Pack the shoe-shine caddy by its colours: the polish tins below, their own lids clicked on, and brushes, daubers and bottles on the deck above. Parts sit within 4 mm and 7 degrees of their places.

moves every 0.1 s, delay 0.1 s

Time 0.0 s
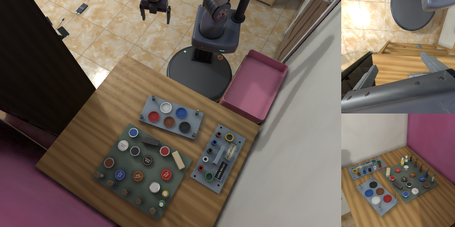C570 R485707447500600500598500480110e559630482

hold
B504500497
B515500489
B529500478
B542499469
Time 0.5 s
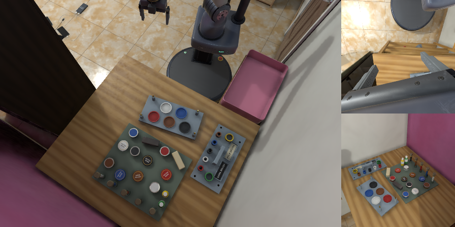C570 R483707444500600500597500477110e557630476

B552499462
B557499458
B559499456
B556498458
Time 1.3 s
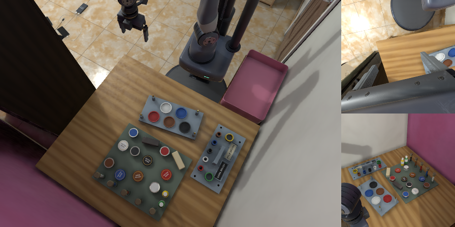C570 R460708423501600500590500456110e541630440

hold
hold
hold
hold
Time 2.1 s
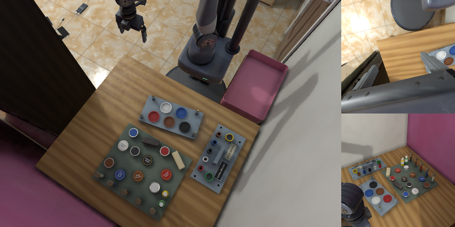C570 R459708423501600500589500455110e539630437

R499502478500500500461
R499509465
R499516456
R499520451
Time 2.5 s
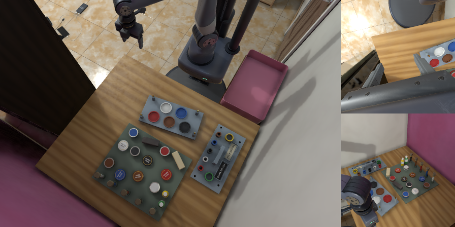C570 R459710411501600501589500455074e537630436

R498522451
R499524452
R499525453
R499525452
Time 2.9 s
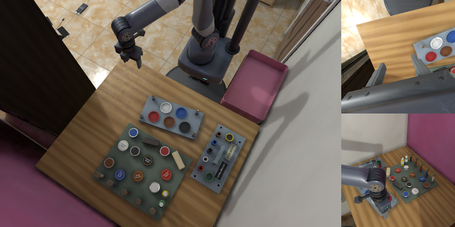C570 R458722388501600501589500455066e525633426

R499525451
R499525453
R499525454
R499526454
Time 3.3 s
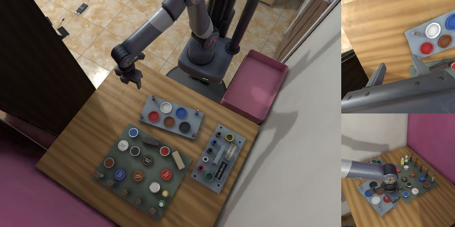C570 R457731369501600501589500455066e518637417

R499527453
R498526454
R498527454
R499528455
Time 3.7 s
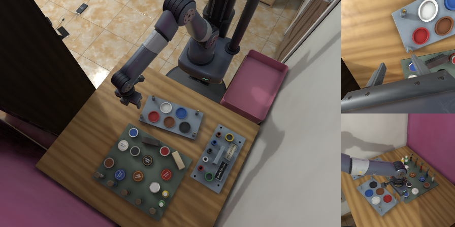C570 R456743348501600501589500455066e510646403

R499528456499499500500
R499528458
R499528462
R500524471
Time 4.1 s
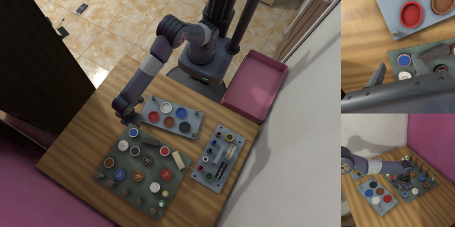C570 R455758327501600501590500456066e503662385

R500519482
R500509492
hold
R500499501
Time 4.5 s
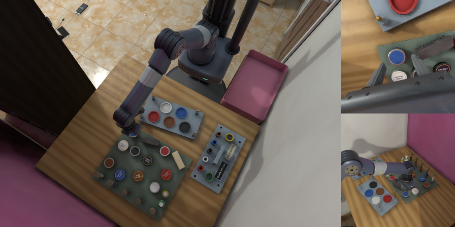C570 R455763321501600501590500456066e501667381

hold
hold
hold
R500499502
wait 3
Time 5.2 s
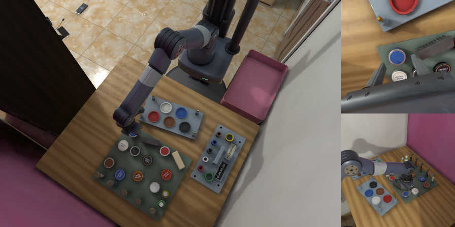C570 R455763322500600500590500456066e501667381

R500510502
R499520503
R499523503
R499517501
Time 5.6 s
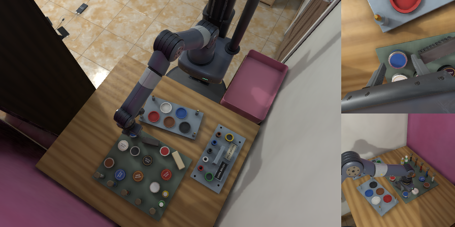C570 R455770322501600500590500456066e500670379

R500509501
R501502501
hold
hold
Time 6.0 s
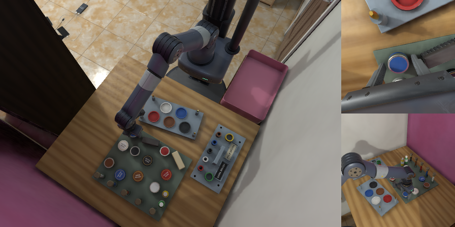C570 R455773322501600500590500456066e499671379

R500499501500500501460
R500499501500500501460
R500499500500500500460
R500499500500500500460
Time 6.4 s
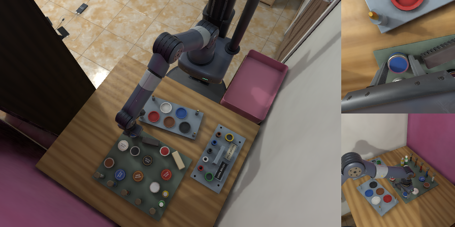C570 R455772322500600501590500456050e500671379

R500499501499500500490
R500499501499500500490
R500497501500500500490
R502488502
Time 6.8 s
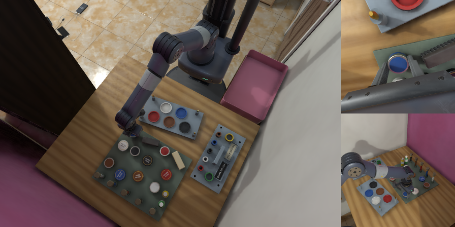C570 R455772322500600500590500456049e500671379

R506477503
R517468508
R528464513
R536468517
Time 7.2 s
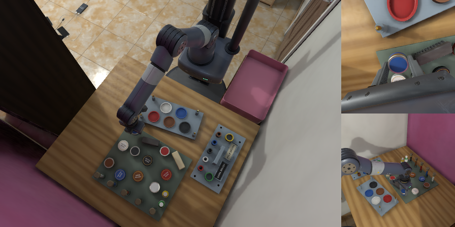C570 R462760325499600500590500456049e506660384

R542477519
R547487521
R548497522
R549503523
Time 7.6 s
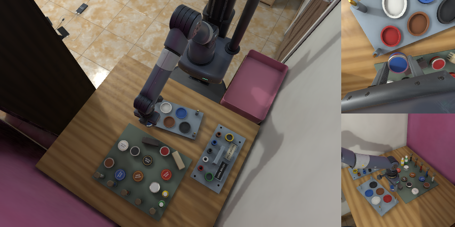C570 R479754333499600500590501456049e515650391

R548507523
R549509522
R548510522
R546512521
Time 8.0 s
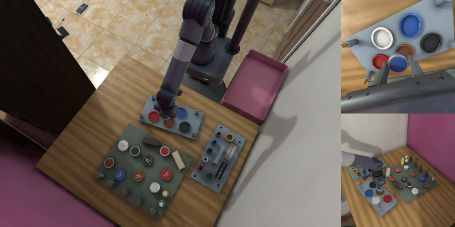C570 R500757342499600500590501456049e526643397

R543514520
R531515515
R519513510
R510508506
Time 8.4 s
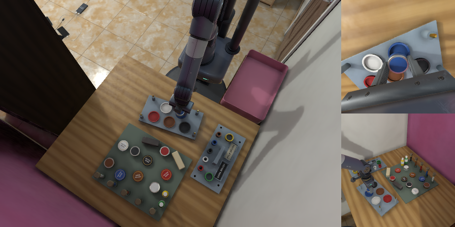C570 R516764349499600500590501456049e533640399

R503502502
hold
hold
hold
hold
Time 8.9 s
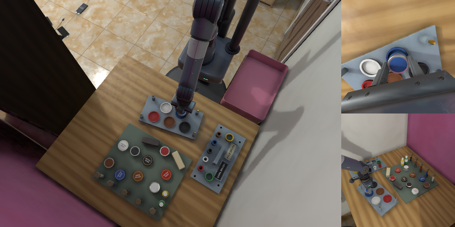C570 R518765350500600500590500456049e534640399

hold
R499500500
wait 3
R499506502
R499511503
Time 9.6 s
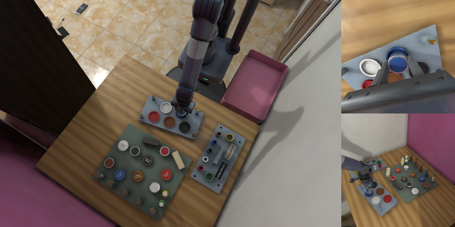C570 R518765350500600500590500456049e534640398

R499512502
R499509501
hold
R500501501
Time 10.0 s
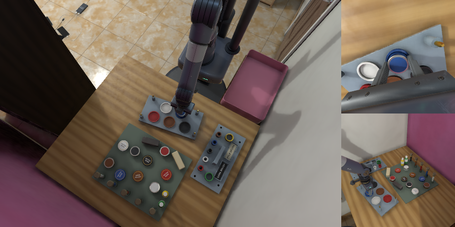C570 R517770350500600500590500456049e532642395

hold
hold
R500499501
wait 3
R500500500500500500518
hold
hold
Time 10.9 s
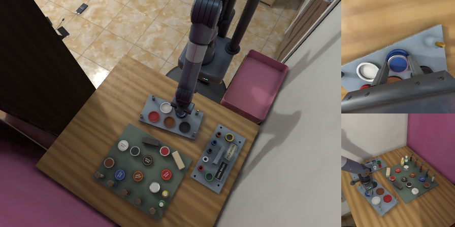C570 R517770350500600500590500456055e532642395

hold
hold
hold
R499496501
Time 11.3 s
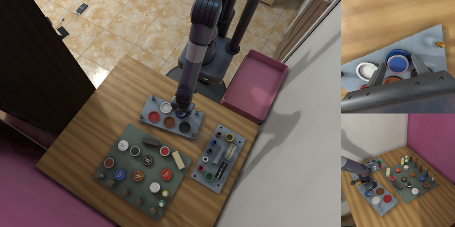C570 R517770350500600500590500456067e532642395

R500487501
R498479496500498500500
R492475481500494500500
R486479469500489500500
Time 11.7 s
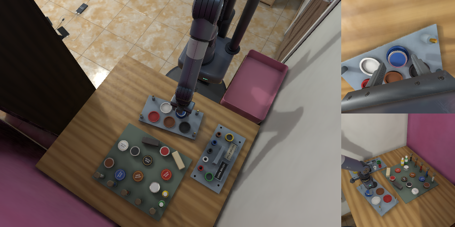C570 R516763347500600500592501460067e533640398

R484487463500485500500
R484494462500483500500
R485497463500483500500
R485499465500483500500
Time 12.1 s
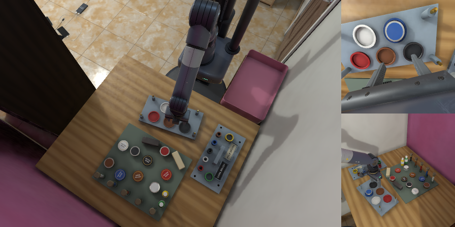C570 R509759330500600501599500483067e530646390

R486500466499483500500
R486500466499483500500
R485500465500482500500
R485502464500483500500
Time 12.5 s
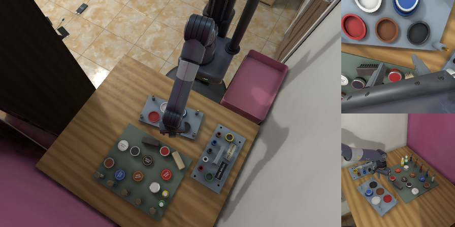C570 R503759317500600500600500507067e527652383

R484504463499484500500
R485506465499486500500
R489508473499490500500
R493508484499494501500
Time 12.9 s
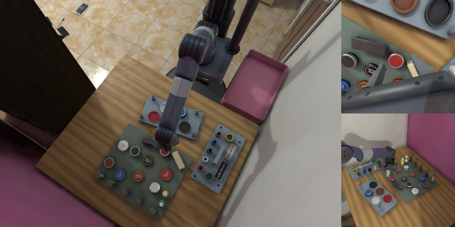C570 R497761301501600500596499529067e522663372

hold
R499500500500500500500
R500499501
hold
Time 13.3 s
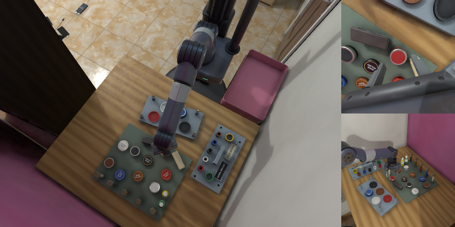C570 R495763298500600500595500532067e521668369

R500503501
R500513501
R500521502
R500522502
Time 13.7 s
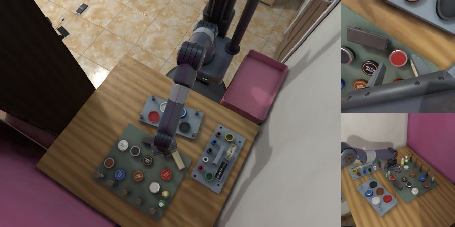C570 R495768298500600500595500532067e521670368

R500516501
R500507501
hold
hold
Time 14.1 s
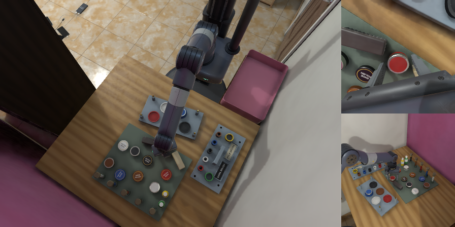C570 R495773298500600500595500532067e520672366

hold
R500499501500500500460
R500499501500500500460
R500499501500500500460
R500499501499500500460
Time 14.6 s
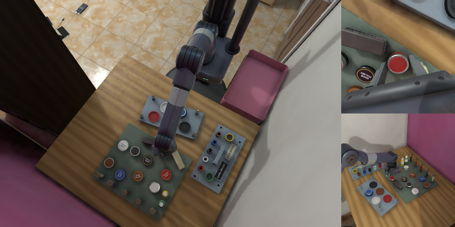C570 R495773298500600500595500532050e520672366

R500499501499500500490
R500499501500500500490
R500495501500500500490
R499486502
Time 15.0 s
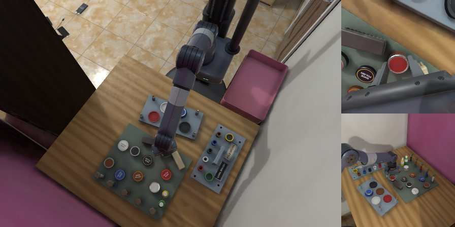C570 R495773298500600500595500532049e520672367

R498475506500499500500
R495466514500497500500
R492465524500495500500
R489470535500493500500
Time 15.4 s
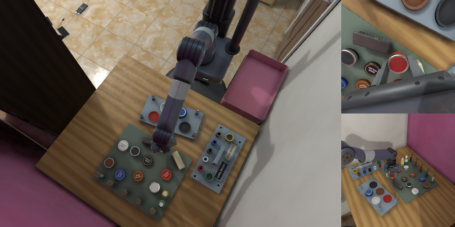C570 R494761302500600500594500535049e521666371

R487480542500490500500
R484490546501488500500
R484500547501487500500
R485507548500487500500
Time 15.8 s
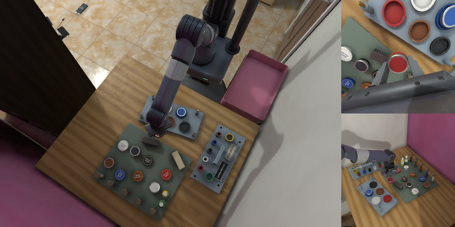C570 R488755321500600500587500550049e520653384

R485511547500488500500
R486516544501490500500
R489518536501493501500
R492518525500495501500
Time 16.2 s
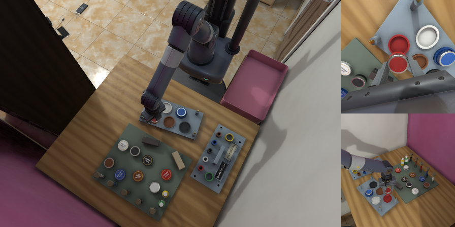C570 R482761340501600500577500563049e517648393

R496515514
hold
R500501501
hold
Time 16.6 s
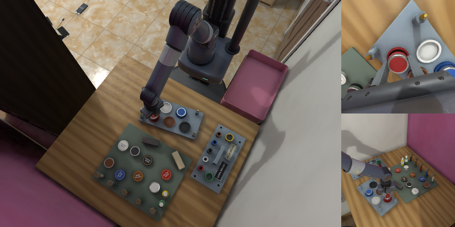C570 R481766345500600500575500566049e515648394

hold
R500505501
R500510501500500499500
R500511501
R500508500
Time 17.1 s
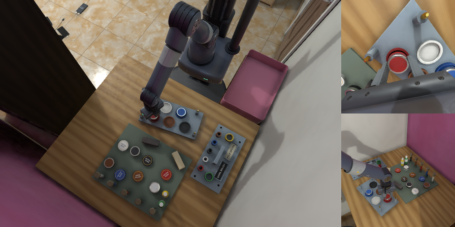C570 R481768345500600500575500566049e514649393

R500504501
hold
hold
R500500501500499500518
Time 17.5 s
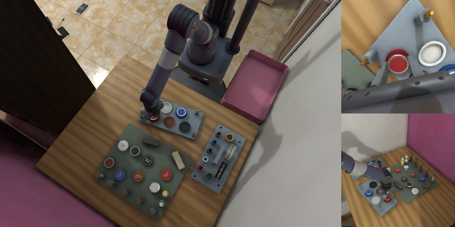C570 R480770345501600500575500566049e513650392

hold
hold
hold
hold
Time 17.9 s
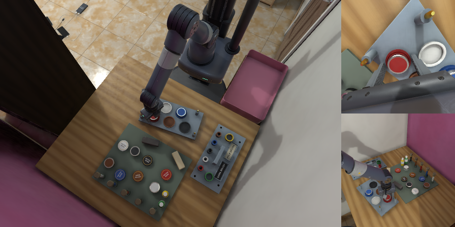C570 R480771345501600500575499566067e513650392

hold
R501494500
R501485500
R497478494500501500500
R491476482500503500500
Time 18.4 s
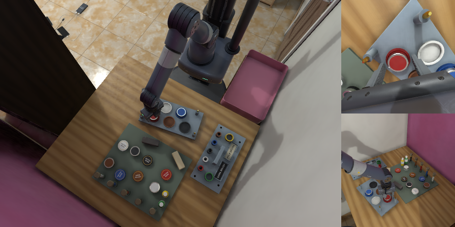C570 R480766345501600500575500566067e515649393

R486480470500504500500
R482487463500506500500
R480493458500507500500
R480498458499508500500
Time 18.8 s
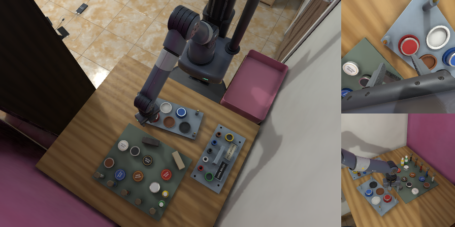C570 R475759333501600500579499561067e513652389

R480500457499508501500
R480501458500508501500
R480503459500507500500
R481504460499506500500
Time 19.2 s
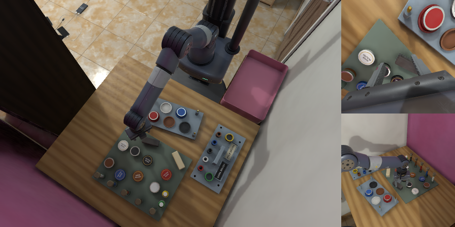C570 R465759312500600501586499550067e506670375

R484506466499505500500
R489507477499503501500
R493506487499502501500
hold
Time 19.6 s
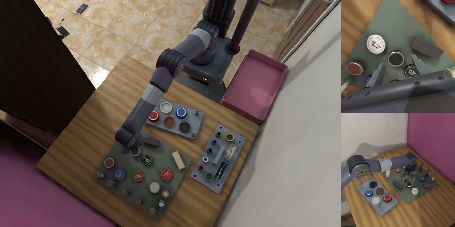C570 R458762299500600500589500545067e502685368

hold
hold
hold
R500510500
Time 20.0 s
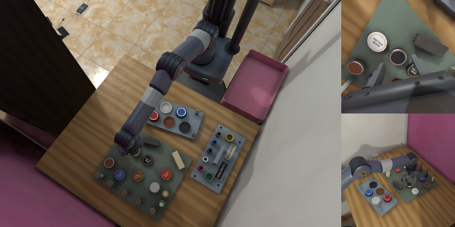C570 R458763298500600500590500544067e502685368

R500521500
R500523501
R500517501
R501509501
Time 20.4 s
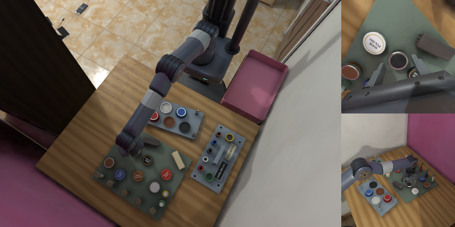C570 R458770298500600500590500544067e501688367

hold
hold
R500499501
R500499501500500500460
R500499501500500500460
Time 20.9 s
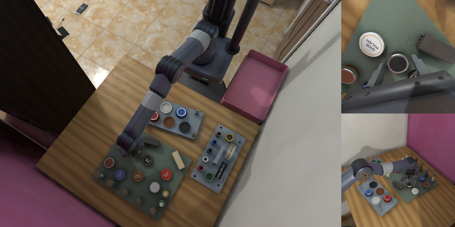C570 R458772298500600500590500544067e501689366

R500499501500500500460
R500500501500500500460
R500500501500500500490
R500500501500500500490
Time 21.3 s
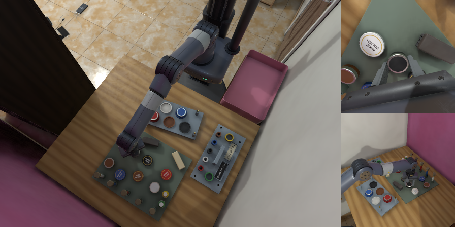C570 R458772298500600500590500544049e501690366

R501498501500500500490
R502489502
R506477504
R517466509
R529464515
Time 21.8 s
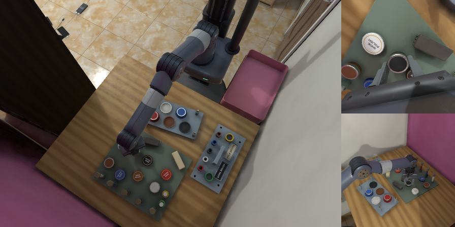C570 R460766299500600500590500544049e502686367

R538471520
R544482524
R547491525
R548496525
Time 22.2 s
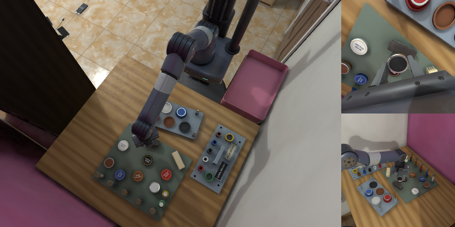C570 R478756308499600500590501544049e512665375

R548500525
R548502525
R547505525
R547509525500500499500
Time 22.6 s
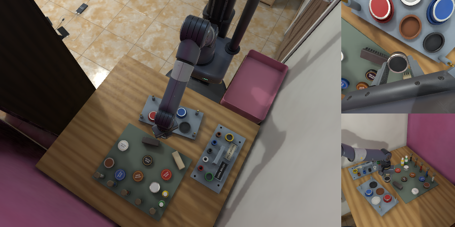C570 R499756318499600500590501544049e524653383

R546513524
R542515523
R532515518
R520513511
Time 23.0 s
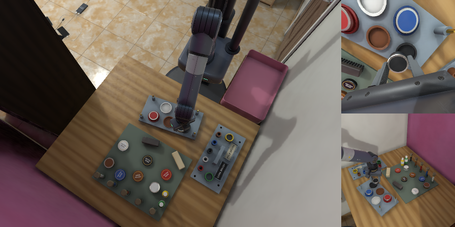C570 R519763329500600500590501544049e534647388

R509508505
hold
hold
hold
R500505501
